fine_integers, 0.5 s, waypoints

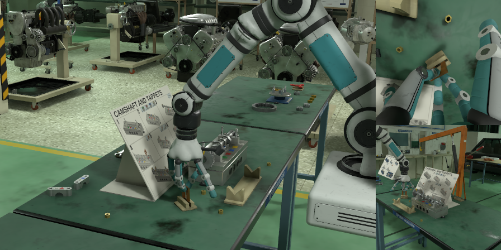R 556 -27 68, 0 0 -100, 65 76 0, 2, tips 0 -9 146, 107 -35 134, 6 7 148, -6 7 148, -106 -35 135. Base. Camera 7 1275 674, 37 -88 -29, -92 -39 3
55617,-2734,6772,-10853,-29481,13,215,0,-858,14572,10651,-3462,13447,635,729,14770,-560,701,14769,-10596,-3473,13520,0,0,0

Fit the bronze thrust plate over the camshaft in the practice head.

51147,-8579,15907,-9268,-32108,366,0,0,271,13842,9687,-3144,14162,-167,-272,13968,295,-369,13954,-9860,-3198,14040,-4,0,0
